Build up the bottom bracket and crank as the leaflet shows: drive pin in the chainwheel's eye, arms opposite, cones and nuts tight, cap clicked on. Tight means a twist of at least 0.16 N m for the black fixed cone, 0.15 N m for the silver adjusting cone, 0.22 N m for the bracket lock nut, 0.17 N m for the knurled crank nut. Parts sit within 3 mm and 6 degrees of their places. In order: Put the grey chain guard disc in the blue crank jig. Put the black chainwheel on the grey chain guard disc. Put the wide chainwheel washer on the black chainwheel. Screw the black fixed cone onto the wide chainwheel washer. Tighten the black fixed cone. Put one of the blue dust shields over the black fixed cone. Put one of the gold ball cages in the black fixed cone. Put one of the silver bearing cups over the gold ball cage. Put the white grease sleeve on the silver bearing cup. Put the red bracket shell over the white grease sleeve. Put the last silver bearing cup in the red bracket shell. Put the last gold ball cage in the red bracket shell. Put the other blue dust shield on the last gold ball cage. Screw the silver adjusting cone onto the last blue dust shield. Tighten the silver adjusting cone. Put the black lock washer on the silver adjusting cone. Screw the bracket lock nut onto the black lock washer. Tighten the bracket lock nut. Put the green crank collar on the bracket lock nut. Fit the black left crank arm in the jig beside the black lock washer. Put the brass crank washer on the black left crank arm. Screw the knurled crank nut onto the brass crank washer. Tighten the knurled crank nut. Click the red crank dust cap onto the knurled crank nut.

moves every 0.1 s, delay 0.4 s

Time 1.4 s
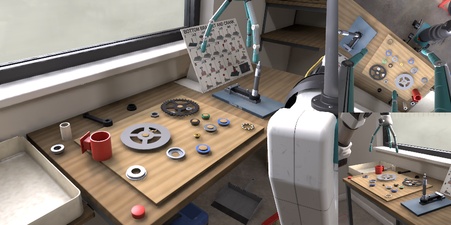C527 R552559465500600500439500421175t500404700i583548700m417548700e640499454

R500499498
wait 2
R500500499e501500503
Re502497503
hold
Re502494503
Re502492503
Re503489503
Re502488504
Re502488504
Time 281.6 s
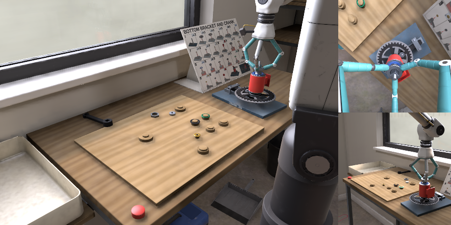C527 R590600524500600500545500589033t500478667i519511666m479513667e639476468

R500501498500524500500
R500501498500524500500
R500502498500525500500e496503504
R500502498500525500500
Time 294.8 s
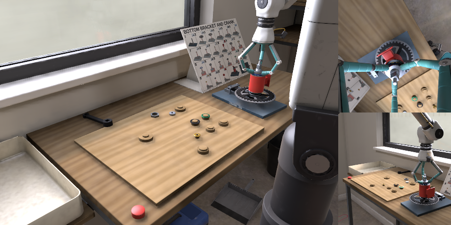C527 R590603524500600500454500411032t500478667i520511667m480511667e632468472

R498497498500571500500
R498497498500571500500
R498497498500567500500
R498497498500548500500i485491491m515493492
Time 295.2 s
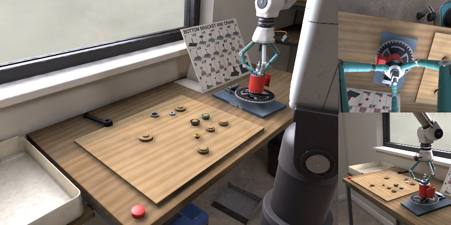C527 R590603524500600500404500471032t500478666i520511667m480511667e629465473

hold
hold
hold
hold
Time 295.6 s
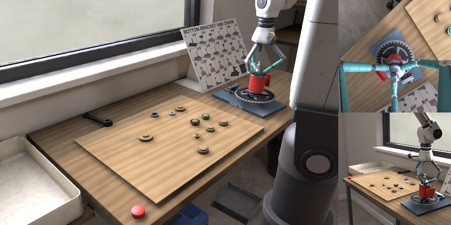C527 R590603524500600500408500540032t500478666i519511667m480511667e625462475

hold
R498498499t500506497i492495496m508496496
R498498499500497500500t500501500i499500500m501500500
R498498499500490500500t500499500i501500500m499500500e504510501
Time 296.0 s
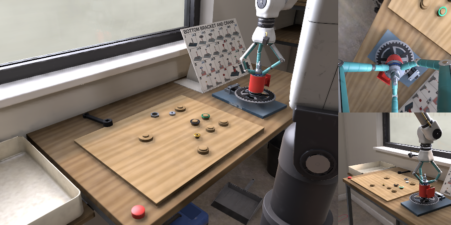C527 R590603524500600500425500567032t500478666i520511667m480512667e624461475

R499498499500479500500t500499500i501501500m499501500
R499499499501462500500t500498500i502501500m499501500
R499499499501446499500i502501500m499502500
R500499498501436499500t500495500i504503500m497502500e510516499
R500499499500431499500
R500498499500430500500
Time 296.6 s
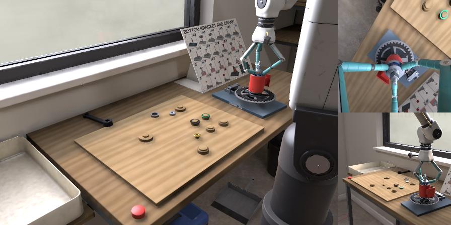C527 R590603524499600500420500560037t500476667i521511667m477512668e625462475

R500499499500430500500
R499499498500430500500
R500499498500430500500e507513499
R500498499500429500500
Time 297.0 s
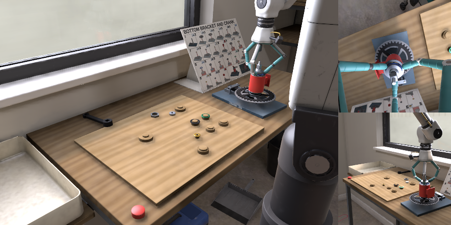C527 R590603524500600500400500508044t500472667i524514667m475515668e628465474

R500498499501429500500e508514498
R500498499501429500500
R499499498501430500500
R500499498500430500500e506513499
